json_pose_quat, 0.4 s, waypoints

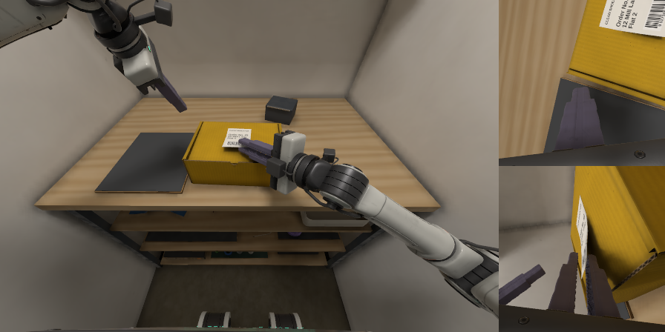R 504 19 976, 70 68 -23, -32 1 -95, 12. L 581 194 1050, 42 -15 -89, -86 -38 -35, 0. Base. Camera 150 1 1265, 69 1 -72, 1 -100 0
{"right": {"position": [0.504, 0.019, 0.976], "rotation": [0.595, -0.682, 0.389, -0.174], "gripper": 0.012}, "left": {"position": [0.581, 0.194, 1.050], "rotation": [0.062, -0.801, 0.553, -0.222], "gripper": 0.000}, "base": [0.000, 0.000, 0.000]}

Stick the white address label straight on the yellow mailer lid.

{"right": {"position": [0.501, 0.015, 0.976], "rotation": [0.594, -0.682, 0.390, -0.174]}, "left": {"position": [0.582, 0.184, 1.046]}, "base": [0.000, 0.000, -0.001]}
